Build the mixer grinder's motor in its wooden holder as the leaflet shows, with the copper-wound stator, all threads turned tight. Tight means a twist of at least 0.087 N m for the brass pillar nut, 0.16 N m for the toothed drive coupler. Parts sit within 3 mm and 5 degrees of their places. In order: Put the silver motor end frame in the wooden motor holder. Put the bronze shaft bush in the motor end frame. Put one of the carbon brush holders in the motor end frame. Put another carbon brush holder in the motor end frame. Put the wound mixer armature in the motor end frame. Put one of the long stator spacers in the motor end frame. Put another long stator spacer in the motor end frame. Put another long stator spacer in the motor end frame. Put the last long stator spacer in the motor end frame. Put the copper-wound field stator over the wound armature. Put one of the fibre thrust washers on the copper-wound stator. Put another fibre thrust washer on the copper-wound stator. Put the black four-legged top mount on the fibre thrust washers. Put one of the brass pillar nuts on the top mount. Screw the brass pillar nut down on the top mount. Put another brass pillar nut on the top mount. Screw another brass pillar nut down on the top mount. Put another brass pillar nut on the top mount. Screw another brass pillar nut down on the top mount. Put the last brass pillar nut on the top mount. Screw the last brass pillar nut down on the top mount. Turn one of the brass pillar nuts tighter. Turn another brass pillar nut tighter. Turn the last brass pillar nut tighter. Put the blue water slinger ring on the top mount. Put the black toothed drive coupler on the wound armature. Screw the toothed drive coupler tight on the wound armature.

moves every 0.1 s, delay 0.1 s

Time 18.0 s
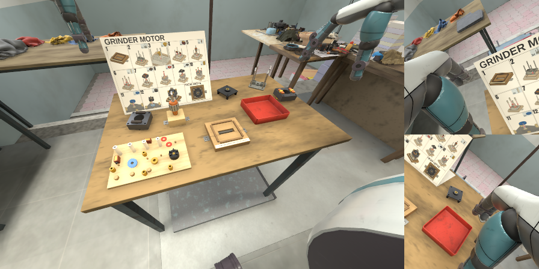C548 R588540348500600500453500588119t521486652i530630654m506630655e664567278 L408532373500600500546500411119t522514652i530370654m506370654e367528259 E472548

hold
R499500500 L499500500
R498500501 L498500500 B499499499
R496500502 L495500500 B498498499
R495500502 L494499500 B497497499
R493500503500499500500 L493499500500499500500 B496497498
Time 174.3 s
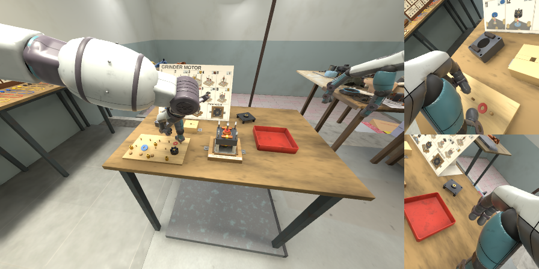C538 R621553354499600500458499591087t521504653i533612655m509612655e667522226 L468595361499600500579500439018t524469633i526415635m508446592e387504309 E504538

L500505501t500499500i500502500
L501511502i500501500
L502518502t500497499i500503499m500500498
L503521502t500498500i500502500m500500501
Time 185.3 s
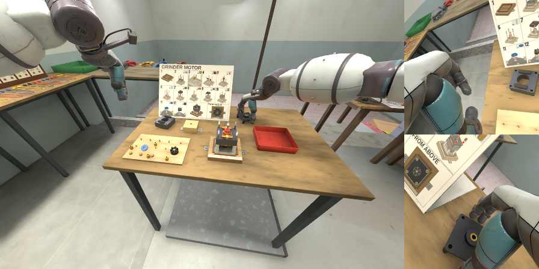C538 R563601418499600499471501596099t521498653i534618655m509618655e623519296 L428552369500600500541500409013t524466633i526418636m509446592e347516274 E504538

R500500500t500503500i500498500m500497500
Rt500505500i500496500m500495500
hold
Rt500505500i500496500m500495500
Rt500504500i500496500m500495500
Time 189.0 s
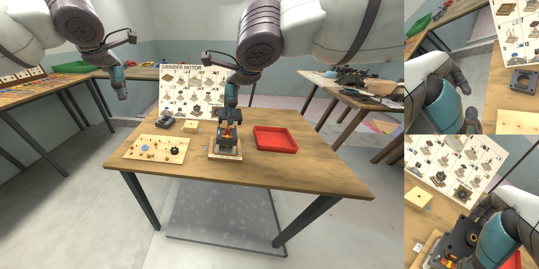C538 R524563354500600501513499599078t521509653i534607655m509607654e623483279 L428552368500600500541500409013t524466633i526418636m509446592e347516274 E504538

R499511499
R500504499499500500500
hold
hold
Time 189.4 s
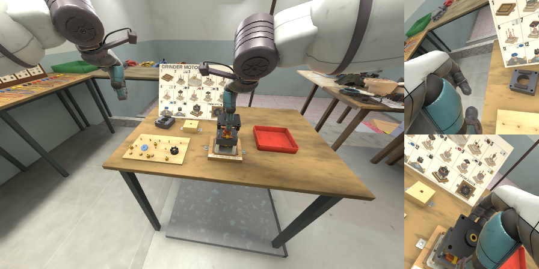C538 R523566353500600500513500599078t521509653i534607655m509607654e622484280 L428552369500600500541500409013t524466633i526418636m509446592e347516274 E504538

R500502500
R500506500500499500500
R500508500
R501507500
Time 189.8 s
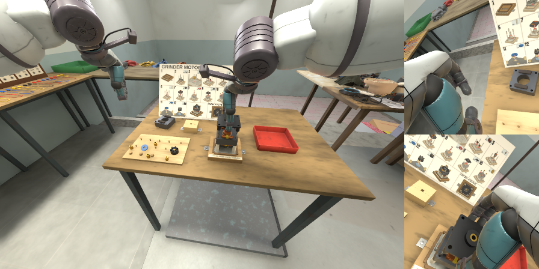C538 R523568353500600499512501599078t521509653i534607655m509607654e622484280 L428552368500600500541500409013t524466633i526418636m509446592e347516274 E504538

hold
hold
hold
R500504500
R500509500
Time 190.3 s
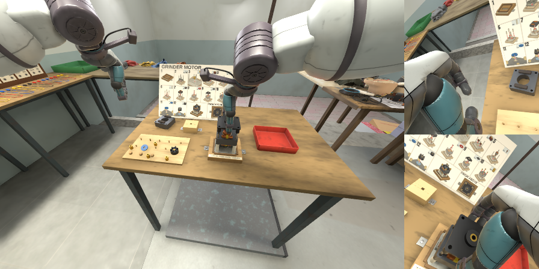C538 R524569353500600500512500599078t521509653i534607655m509607654e623485281 L428552369500600500541500409013t524466633i526418636m509446592e347516274 E504538

R500514500e501509506
R500516500e503518509
R500514500e506520508
R500510500e505517506
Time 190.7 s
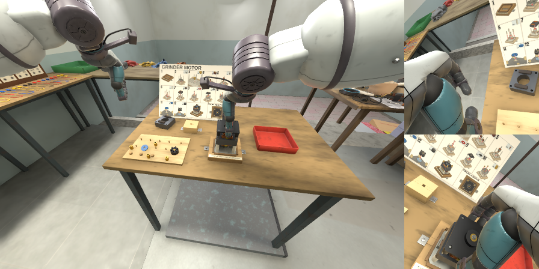C538 R524575353500600499512501599078t521509653i534607655m509607654e624491284 L428552369500600500541500409013t524466633i526418636m509446592e347516274 E504538

R500504500e503509503
R500502499
hold
hold
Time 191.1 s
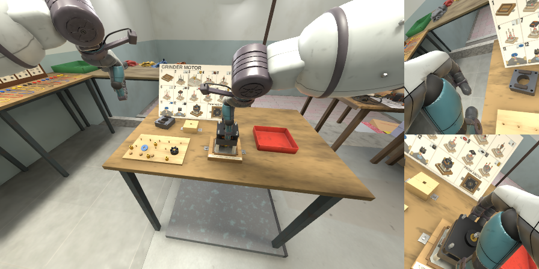C538 R524577353500600500512501599078t521509653i534607655m509607654e624494285 L428552369500600500541500409013t524466633i526418636m509446592e347516274 E504538

hold
hold
Lt501503505i499495507m500500506
Lt500516515i500480517m499498525
Lt499532519i501463518m498473550
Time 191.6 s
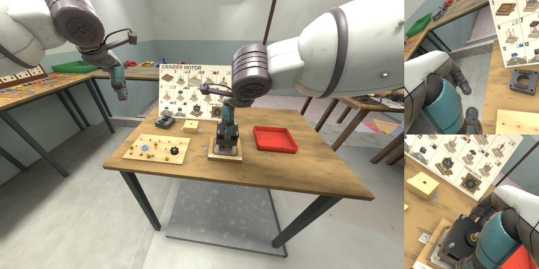C538 R524577353500600499512501599078t521509653i534607655m509607654e624494284 L428552369500600500541500409021t525470639i525411644m508447601e347516274 E504538

Lt501540514i504460510m500433554
Lt500532504i506477502m501435536
Lt498518499i507492500m502451513
Lt497507498i505497499m502478500
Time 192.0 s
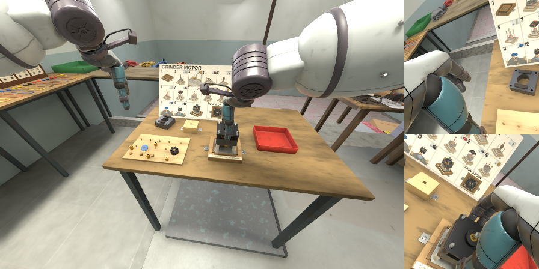C538 R524577353500600499512501599078t521509653i534607655m509607654e624494284 L428552369500600500541500409113t524511653i531376655m508380655e347516274 E504538

hold
hold
hold
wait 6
Rt501505500i500498500m500497500 L502501499t500491501i500507501m500504500
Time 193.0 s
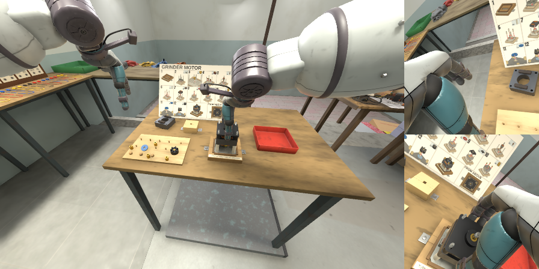C538 R524577353500600499512501599078t521509653i534607655m509607654e624494284 L428552369500600500541500409119t522514652i533370653m509370654e347516274 E504538

R500499500t501500500i500499500m500499500 L504503497500499500500t500488501i500511501m500508500
R500494500t500499500i500501500m500501500 L508506494500498500500t500486501i500513501m500510500
R500485500i500501500 L511509491500497500500t500488500i500511500m500511500
R501471500t500499500i500502500m500501500 L514512487500496500500t500489500i500510500m500511500
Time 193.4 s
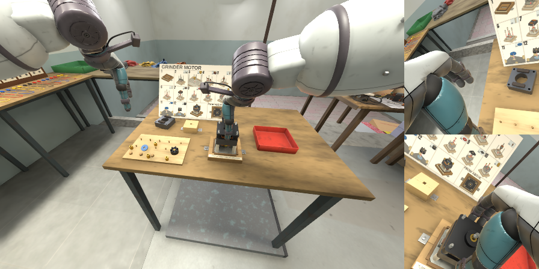C538 R524574353500600499512501599080t522507653i534608655m509608654e624492283 L431555366500600500544500410096t522498653i533384655m509380654e348516275 E504538

R503462500t500498500i500502500m500502500e504487488 L517514484500494500500t499489500i500510500m500511500
R513464500t500495500i500505500m500505500 L520515483500493500500t500489500i500511500m500511500
R525473500i500504500 L522516483500491501500t500488500i500511500m500511500e512495515
R539484501 L523517483500490501500t500489500i500511500m500511500e514494517
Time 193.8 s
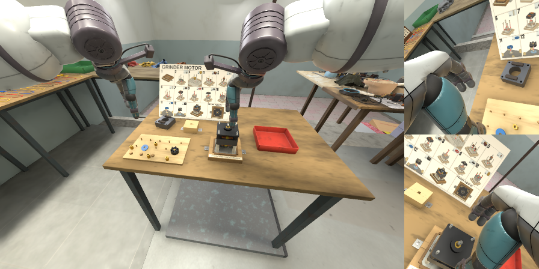C538 R529560353500600500512500599088t522504653i534613655m509612654e629488276 L439561359500600501553501415069t522485653i533397655m509394654e351516280 E504538

R549493501 L522517483499490500500t500491500i500511500m500511500e516495518
R553497500 L522517483499489500500t500492500i500511500m500511500
R553497500 L521517482499489500500t500492500i500512500m500512500
R552496501e531520467 L521516482499489500500t500492500i500512500m500512500
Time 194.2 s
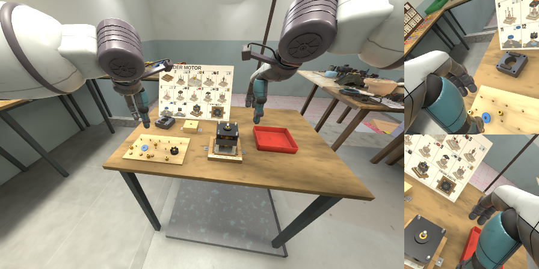C538 R550558354499600500512500599090t522503653i534613655m509613654e643494263 L447569352500600501566500425044t521474653i533411655m509408654e358515288 E504538

R552496501e529522468 L521517482499489500500t500491500i500511500m500512500
R553497500e526521468 L522517483499489501500t500491500i500505500m500510500e524493522
R553497500e523519468 L522517483499489501500t500496500i500503500m500505500e527483520
R553497500e521519469 L522517483500490501500t500497500m500503500e527484518
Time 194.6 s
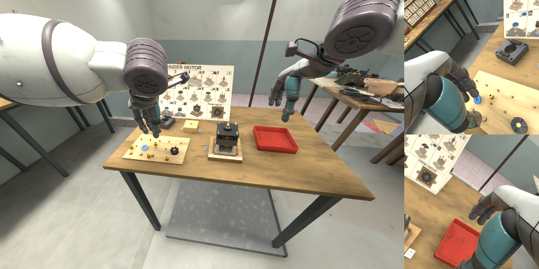C538 R572557354499600500512500599090t522503653i534613655m509613654e655503249 L457576344500600500577500436024t522465653i533421655m509421654e367512297 E504538

R553496501e518519471 L520517483500491500500t500501500m500501500e526486516
R552497501499500500500e516519472 L517520486499492500500t500497499i500503499m500502499e524488515
R552497501e514518474 L513522489499493500500t500499500i500501500m500501500e521495514
R552497500e513518475 L508522493499495500500e514504511
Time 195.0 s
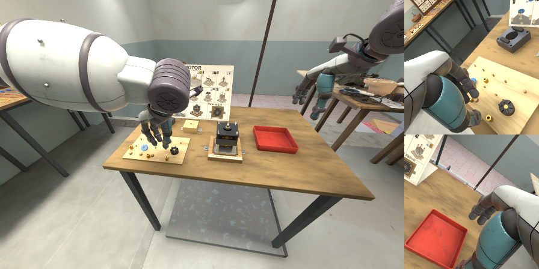C538 R594555354499600499512501599090t522503653i534613655m509613654e662511237 L464584338500600501584501446020t522463653i533423654m509422654e377507303 E504538

R552496501e511518477 L504518497499497500500t500497500i500501500m500501500
R549496501 L502512499500498500500t500499500i500499500m500499500
R545496500 L501508500
R534498500 L500504500
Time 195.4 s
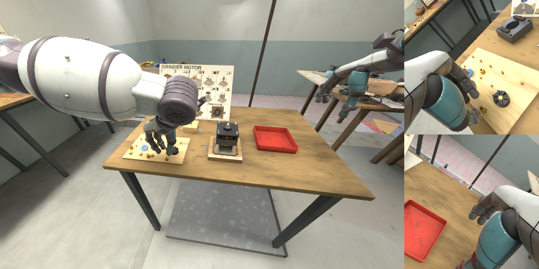C538 R615553354499600499512501599090t522503653i534613655m509613654e665517228 L465590337500600500586501449020t522462653i533422655m509422654e380510306 E504538

R521499500
R509499500
hold
hold
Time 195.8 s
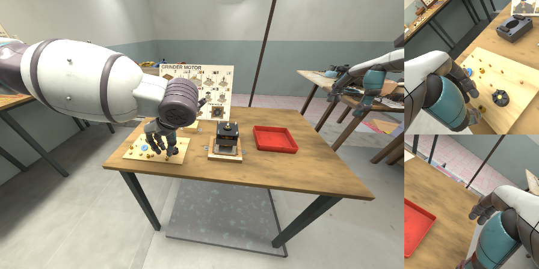C538 R621553354499600499512501599090t522503653i534613655m509613654e666519226 L465590337500600500586501449021t522463653i533422655m509421654e380510306 E504538

hold
L500505501
L501511501
L501517502499500500500
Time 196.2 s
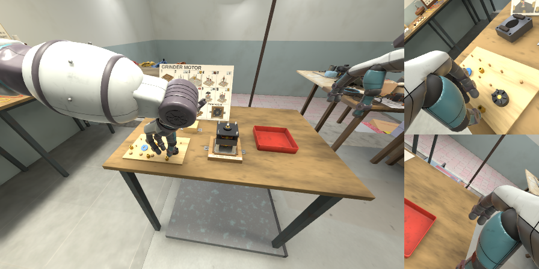C538 R621553354499600499512501599090t522503653i534613655m509613654e666519226 L465592338500600500586500449021t522463653i533422655m509421654e380511307 E504538

L501520503
L500517502e504507504
L500512500e502502502
R500500500 Le502501501
